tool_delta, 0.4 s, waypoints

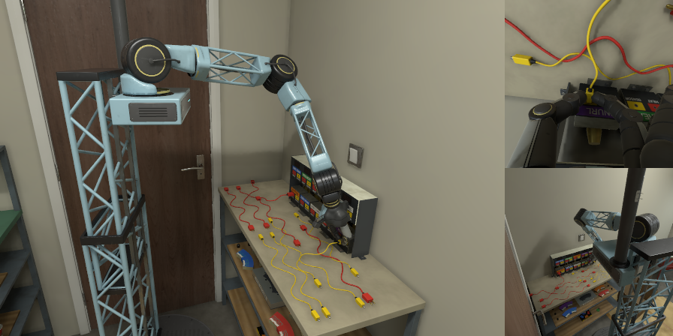R 361 670 1056, 33 93 16, -43 0 90, 7, tips 0 -16 175, 30 126 155, 0 14 177, -30 124 158. Base. Camera 737, 1 34 94, 100 -2 0

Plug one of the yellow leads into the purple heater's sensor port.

R501501499500499500493t500521490i500500500m500469484r500502498 B500500500
